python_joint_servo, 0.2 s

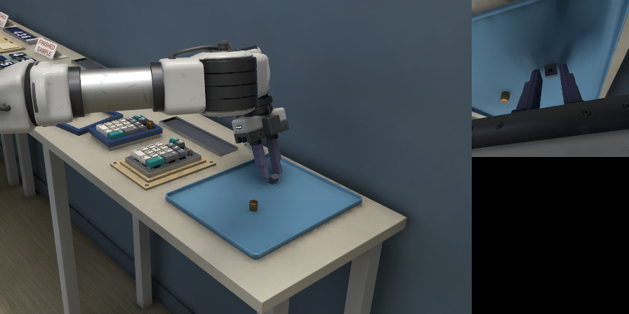R joints 23 93 -104 85 -100 93 -41, 804 95 30, 8 -38 -92, 97 23 0, 26. Torso joints 627. Base. Camera 225 -798 593, 43 78 -45, 88 -47 3
arm.servo_j([0.407, 1.625, -1.816, 1.486, -1.753, 1.630, -0.718])
arm.gripper.move(0.026)
torso.move(0.627)
base.move(0.000, 0.000, 0.000)

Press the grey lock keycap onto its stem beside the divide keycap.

arm.servo_j([0.625, 1.496, -1.611, 1.491, -1.572, 1.477, -0.942])
torso.move(0.626)
